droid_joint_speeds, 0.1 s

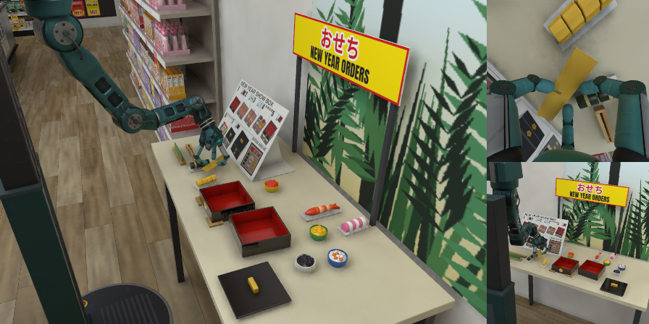R joints -14 22 70 -39 -81 -104, 524 38 36, 0 0 -100, -50 86 0, 42, tips 0 -32 137, 25 14 136, -24 14 135. Torso joints 813. Base. Camera 23 -1230 810, 39 78 -49, 89 -46 -2

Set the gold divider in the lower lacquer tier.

[0.23, -0.36, 0.83, -0.07, -0.47, -0.24, 0.82, 0.000, 0.000, 0.000, 0.000, 0.000, 0.000, 0.000, 0.000, -0.010, 0.000, 0.000, 0.000, 0.00]
